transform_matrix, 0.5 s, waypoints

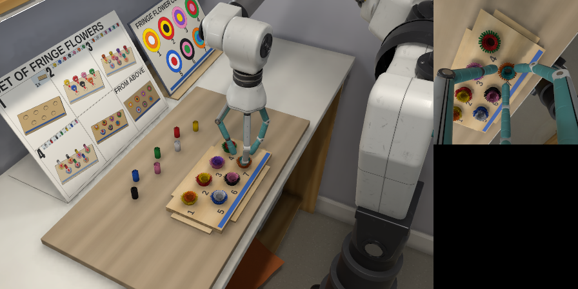R 340 -58 67, 0 0 -100, -100 -4 0, 34, tips 0 -23 199, 21 11 200, -20 12 199. Base. Camera 10 626 756, 38 -65 -66, -86 -51 0
matrix: 0.042 -0.999 0.000 0.340 -0.999 -0.042 0.004 -0.058 -0.004 -0.001 -1.000 0.067; gripper: 0.034; thumb: 0.000 -0.023 0.199; index: 0.021 0.011 0.200; middle: -0.020 0.012 0.199
base: 0.000 0.000 0.000

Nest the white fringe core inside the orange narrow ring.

matrix: 0.043 -0.999 0.001 0.460 -0.999 -0.043 0.003 -0.042 -0.003 -0.001 -1.000 0.088; index: 0.020 0.011 0.200
